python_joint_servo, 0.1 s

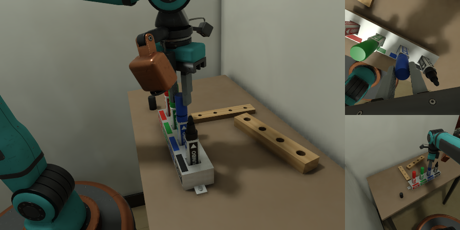R joints 28 -15 115 0 79 122, 452 -210 165, 0 0 -100, 50 -87 0, 25. Camera 266 -667 402, 29 82 -49, 92 -38 -9
arm.servo_j([0.494, -0.253, 2.011, 0.003, 1.381, 2.127])
arm.gripper.move(0.025)

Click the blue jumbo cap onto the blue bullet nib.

arm.servo_j([0.494, -0.250, 2.034, 0.002, 1.354, 2.128])
arm.gripper.move(0.000)
